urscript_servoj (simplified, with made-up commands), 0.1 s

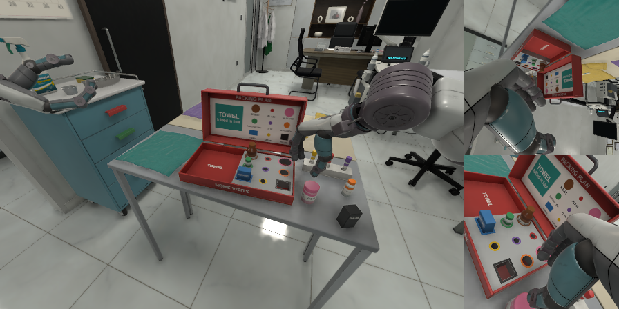R joints 117 73 -71 131 68 -71 45, 644 -259 120, 2 0 -100, 97 26 2, 53, tips 21 21 153, 30 95 155, 5 95 155. L joints 101 73 -47 99 -36 59 -20, 778 318 337, 62 -73 28, 31 55 77, 52, tips 21 -22 153, 30 -94 155, 6 -94 154. Torso joints 277. Base. Head -6 36. Camera 265 -9 441, 80 -9 -59, -11 -99 0
right: servoj([2.0443, 1.2753, -1.2478, 2.2863, 1.1844, -1.2444, 0.7890])
right: rq_move(141)
right: set_thumb([0.021, 0.021, 0.153])
right: set_index([0.030, 0.095, 0.155])
right: set_middle([0.005, 0.095, 0.155])
left: servoj([1.7682, 1.2699, -0.8283, 1.7194, -0.6244, 1.0256, -0.3552])
left: rq_move(145)
left: set_thumb([0.021, -0.022, 0.153])
left: set_index([0.030, -0.094, 0.155])
left: set_middle([0.006, -0.094, 0.154])
set_torso([0.277])
set_base([0.000, 0.000, 0.0000])
set_head([-0.1058, 0.6296])

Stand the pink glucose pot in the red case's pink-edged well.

right: servoj([2.0240, 1.3280, -1.2412, 2.3698, 1.1350, -1.3103, 0.9477])
left: servoj([1.7687, 1.2691, -0.8289, 1.7187, -0.6255, 1.0255, -0.3542])
left: rq_move(144)
left: set_thumb([0.022, -0.022, 0.153])
set_base([0.000, 0.000, 0.0001])
